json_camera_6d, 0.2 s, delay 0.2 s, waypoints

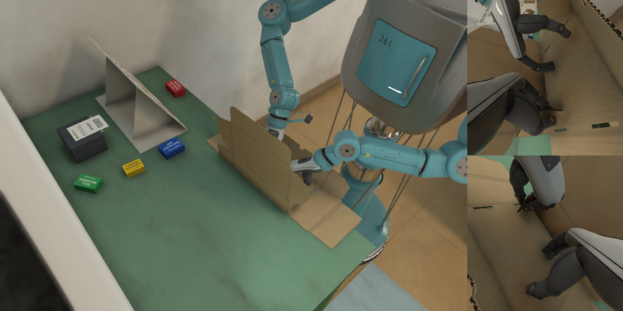R 122 27 1096, 4 60 80, -47 72 -51, 65, tips 15 8 125, 22 89 125, 4 86 125. L 171 110 1006, -17 89 43, 93 29 -22, 0, tips 14 -30 123, 20 -42 123, 3 -43 123. Base. Camera 849, 2 -67 -74
{"right": {"position": [0.122, 0.027, 1.096], "rotation": [0.881, 0.358, -0.308, -0.471, 0.717, -0.514], "gripper": 0.065, "thumb": [0.015, 0.008, 0.125], "index": [0.022, 0.089, 0.125], "middle": [0.004, 0.086, 0.125]}, "left": {"position": [0.171, 0.110, 1.006], "rotation": [0.320, -0.360, 0.877, 0.932, 0.286, -0.223], "gripper": 0.000, "thumb": [0.014, -0.030, 0.123], "index": [0.020, -0.042, 0.123], "middle": [0.003, -0.043, 0.123]}, "base": [0.000, 0.000, 0.000]}

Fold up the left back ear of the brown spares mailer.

{"right": {"position": [0.123, 0.031, 1.109], "rotation": [0.881, 0.360, -0.308, -0.470, 0.742, -0.477], "gripper": 0.068, "thumb": [0.016, 0.008, 0.124], "index": [0.021, 0.086, 0.125], "middle": [0.004, 0.095, 0.127]}, "left": {"position": [0.157, 0.112, 1.010], "rotation": [0.101, -0.453, 0.886, 0.993, 0.098, -0.063], "gripper": 0.000, "thumb": [0.021, -0.055, 0.114], "index": [0.018, -0.026, 0.114], "middle": [0.006, -0.037, 0.119]}, "base": [0.000, -0.001, 0.000]}
